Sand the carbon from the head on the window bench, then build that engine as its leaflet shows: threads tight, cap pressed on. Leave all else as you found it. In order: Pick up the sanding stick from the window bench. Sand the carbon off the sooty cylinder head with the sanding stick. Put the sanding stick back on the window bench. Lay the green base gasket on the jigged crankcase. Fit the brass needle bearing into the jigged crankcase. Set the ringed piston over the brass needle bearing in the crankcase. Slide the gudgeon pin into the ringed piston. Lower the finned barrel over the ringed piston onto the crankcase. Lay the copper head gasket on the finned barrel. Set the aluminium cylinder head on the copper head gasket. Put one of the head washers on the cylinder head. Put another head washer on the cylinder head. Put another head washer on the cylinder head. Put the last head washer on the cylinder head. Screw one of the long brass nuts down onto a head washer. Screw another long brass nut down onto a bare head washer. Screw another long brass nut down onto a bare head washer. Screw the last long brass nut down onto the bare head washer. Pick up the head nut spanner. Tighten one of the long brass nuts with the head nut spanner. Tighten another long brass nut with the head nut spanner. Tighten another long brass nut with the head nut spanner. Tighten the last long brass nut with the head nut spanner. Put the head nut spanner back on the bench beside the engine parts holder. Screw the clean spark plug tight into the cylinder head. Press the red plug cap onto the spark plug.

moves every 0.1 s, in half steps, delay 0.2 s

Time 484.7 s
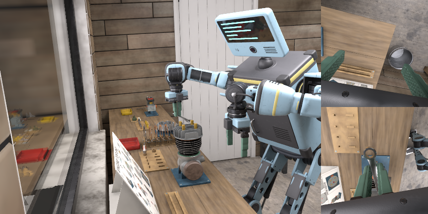C513 R517596626500600500591500542012e529548702 L566603508501600501520500402110e636559478

R505500494
R507500500
R508500501
R510498503500504500500
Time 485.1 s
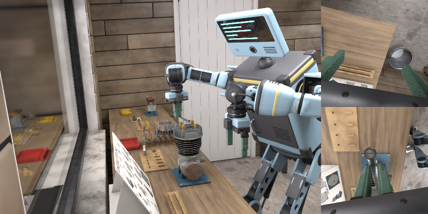C513 R518597624501600498591500540012e529548701 L566603508501600501520500402110e636559478

R511498502500506500500
R510500500
hold
hold
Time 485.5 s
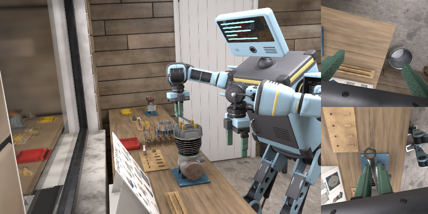C513 R520597624501600498593500537012e529548701 L566603508501600501520500402110e636559478

hold
R509498498500502500500
R516498495500508500500
R518500494500510500500
